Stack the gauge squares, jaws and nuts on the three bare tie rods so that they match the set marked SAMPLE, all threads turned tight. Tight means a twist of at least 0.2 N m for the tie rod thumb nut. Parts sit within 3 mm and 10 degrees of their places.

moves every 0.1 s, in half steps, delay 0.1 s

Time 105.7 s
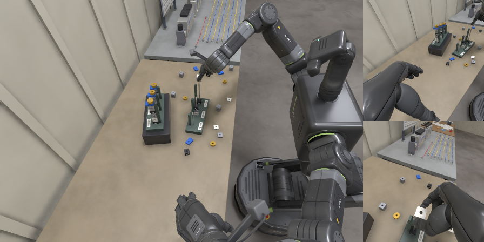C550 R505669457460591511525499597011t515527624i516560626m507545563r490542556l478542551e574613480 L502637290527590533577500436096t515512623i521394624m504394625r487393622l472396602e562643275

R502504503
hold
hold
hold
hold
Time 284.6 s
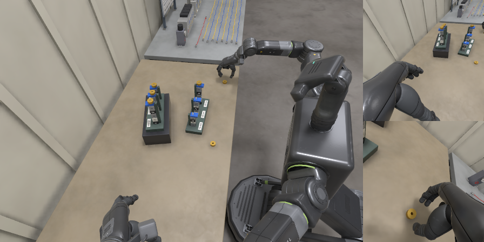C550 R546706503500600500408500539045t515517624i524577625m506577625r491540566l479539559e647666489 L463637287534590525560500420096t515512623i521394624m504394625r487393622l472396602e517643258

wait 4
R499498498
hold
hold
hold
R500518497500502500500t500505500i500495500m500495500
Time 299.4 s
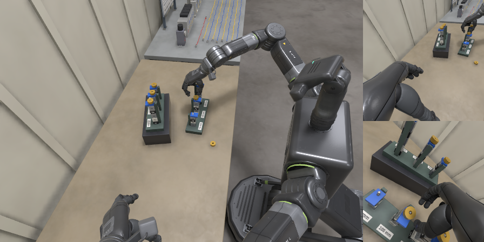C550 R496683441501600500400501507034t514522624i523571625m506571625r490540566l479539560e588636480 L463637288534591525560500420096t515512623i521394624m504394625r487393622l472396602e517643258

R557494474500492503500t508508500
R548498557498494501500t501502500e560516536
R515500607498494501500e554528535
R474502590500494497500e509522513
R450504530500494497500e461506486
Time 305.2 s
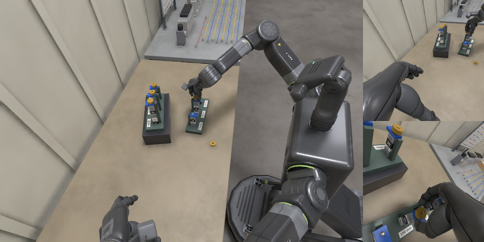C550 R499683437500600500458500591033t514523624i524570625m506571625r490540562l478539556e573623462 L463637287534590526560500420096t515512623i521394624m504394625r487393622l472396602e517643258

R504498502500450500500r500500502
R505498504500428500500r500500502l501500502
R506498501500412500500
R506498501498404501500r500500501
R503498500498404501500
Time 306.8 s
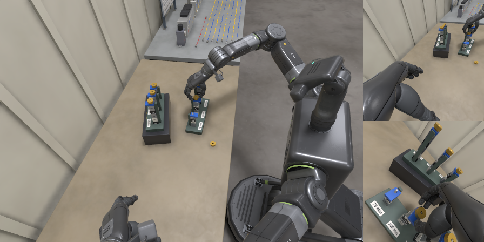C550 R500683438500600500401500488032t514523624i524571625m506570625r490540566l479539559e591638482 L463637287534590526560500420096t515512623i521394624m504394625r487393622l472396602e517643258

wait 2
Rt501502500i499499500m500497500
Rt501504500i499497500m500495500
Rm500495500
Rt500503500i500497500m500495500
R501498502t500503500i500497500m500495500
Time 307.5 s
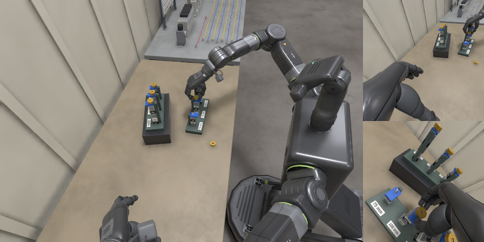C550 R500683437500600500401500488025t515527624i523568625m506566625r490540566l479539559e591638482 L463637287534590526560500420096t515512623i521394624m504394625r487393622l472396602e517643258

R501498502500504500500i500497501m500500499
R503498500500522500500t500500501i500497500m500501499
R503498500500544500500t500498500i500496500
R503496500501554502500i500495500e485464476
R502498499501556502500
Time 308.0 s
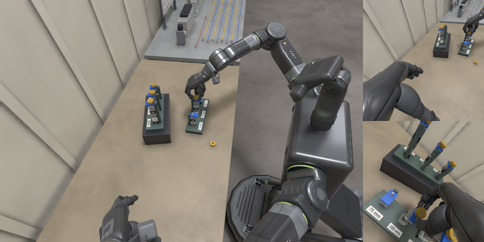C550 R499683437500600500401500511023t515527624i524564625m506566625r490540566l479539559e590636481 L463637287534590526560500420096t515512623i521394624m504394625r487393622l472396602e517643258

R503498500500556500500t500506499i500499499m500499500
R503498500500554500500t501515497i499496498m500495499r500500498l500501498
R502498503500554500500t502522494i499492497m500491497r500500497l500500497
R502498503500552500500t502517495
R502498503500534500500t503514496i499494498m499492497r500500497l501500497
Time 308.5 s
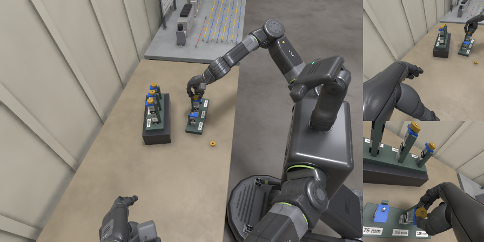C550 R499683437500600500419500558018t514531624i524562625m507565625r490540564l479539557e583628473 L463637287534590526560500420096t515512623i521394624m504394625r487393622l472396602e517643258

Rt504516495i498494497m499491496r500500497
Rt506518494i498493497m499490496l501501498
Rt506520493r500500497l500500498
R502496503t505515495i499494498m500493497
Rt501505499i499498499m500498499r500501500l500499500
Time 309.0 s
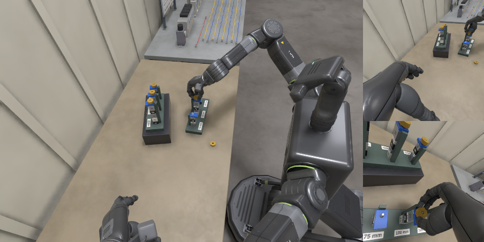C550 R499683437500600500425500566017t513531624i524561624m506565625r490540560l479539554e581627471 L463637287534590526560500420096t515512623i521394624m504394625r487393622l472396602e517643258

Rt500499500i500501500m500501500r500500502l500500501
Rt500499500m500501500
Rt500498500i500502500m500502500
Rt500498500i500502500m500503500
Rt500497500i500504500m500504500
Rm500502500
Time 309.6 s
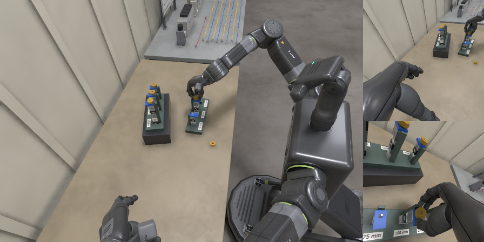C550 R499683438500600500425500566023t513527624i524564624m506567625r490540561l479539555e581627471 L463637287534590526560500420096t515512623i521394624m504394625r487393622l472396602e517643258

Rt500498500i500503500r500500501l501500501
Rt501498500i500503500r500500502l500500502
R503498500500496500500t502498501i500503501m500501501l501499502
R503498500500478500500r500500502l500500502
R504500502500454500500r500500502l500500502e527514527
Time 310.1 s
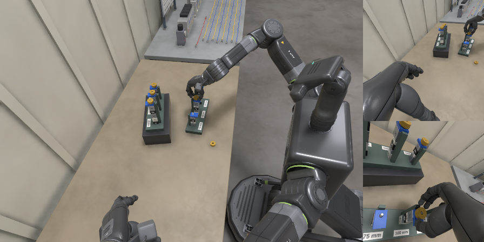C550 R499683437500600500423500563031t514524624i524570625m506570625r490540563l479539557e581627471 L463637287534590526560500420096t515512623i521394624m504394625r487393622l472396602e517643258

R505500504500432500500t501500500i499500500r500500502
R507498503500420500500r500500502l500500502
R504498502498416501500
R501496502498424501500
R501498502498454501500
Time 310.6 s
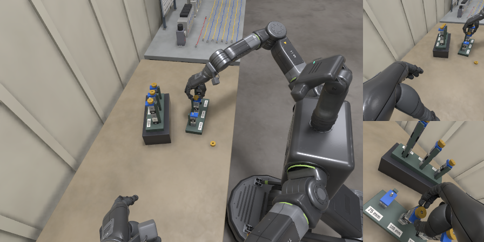C550 R500683438500600500400500501032t515523625i523570625m506571626r490540566l479539559e590635480 L463637287534590526560500420096t515512623i521394624m504394625r487393622l472396602e518643257

hold
hold
hold
Rt500503500i500498500m500496500
Rt500506500i500495500m500494500
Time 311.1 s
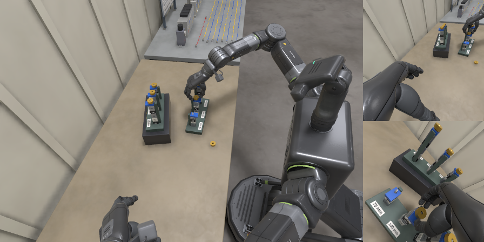C550 R500683437500600500401500488032t515524625i523570625m506570626r490540566l479539559e591638482 L463637287534590526560500420096t515512623i521394624m504394625r487393622l472396602e518643257

hold
Rt500505500i500495500m500494500
Rt500500499i500495500m500494500
Ri500495500m500499499
Rt500505498i500498499m500496498
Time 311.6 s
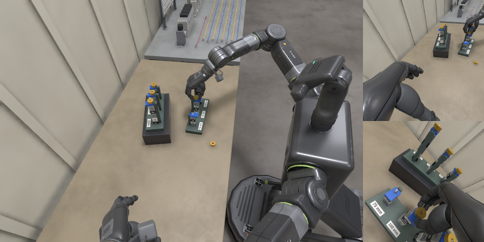C550 R499683438500600500401500489021t515527625i524564626m506564627r490540566l479539559e591638482 L463637287534590526560500420096t515512623i521394624m504394625r487393622l472396602e518643257

R506498501t501516496i499496498m500493496r500500498l500501498
Rt502524493i499492497m499489496r500500497l501500497
Rt501518495i499493498m499490496l501501497
Rt501516496i499492498r500500497l501501497
Rr500500497
Rl500500498
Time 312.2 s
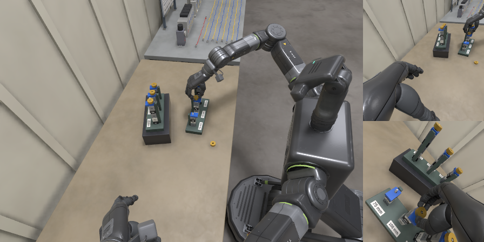C550 R500683438500600500401500489018t516531624i524563625m506564626r490540563l479540556e591638483 L463637287534590526560500420096t515512623i521394624m504394625r487393622l472396602e518643257

Rt501516495r500500497l500500498
R503498500500504500500
R501498502500522500500r500501497l500501498e499480491
R503498500500544500500
R503498500501554502500
